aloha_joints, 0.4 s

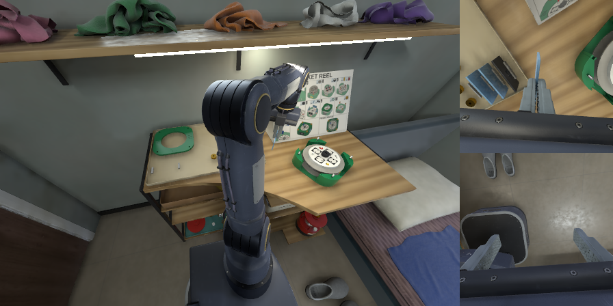R joints -12 -5 -24 109 -23 72 -5, 328 -348 842, 0 0 -100, 0 -100 0, 110. L joints 55 -5 11 89 -13 82 12, 266 506 905, 0 0 -100, 83 -55 0, 3. Torso joints 295. Base. Head 78 47. Camera -13 78 1309, 14 67 -73, 98 -20 0
[0.969, -0.093, 0.198, 1.553, -0.229, 1.437, 0.217, 0.03, -0.217, -0.085, -0.418, 1.910, -0.396, 1.261, -0.088, 1.00, 0.295, 0.000, 0.000, 0.000, 1.370, 0.821]

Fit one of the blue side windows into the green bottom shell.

[0.809, 0.129, 0.326, 1.316, -0.347, 1.528, 0.124, 0.00, -0.217, -0.085, -0.418, 1.910, -0.396, 1.262, -0.088, 1.00, 0.295, 0.000, 0.000, 0.000, 1.369, 0.821]
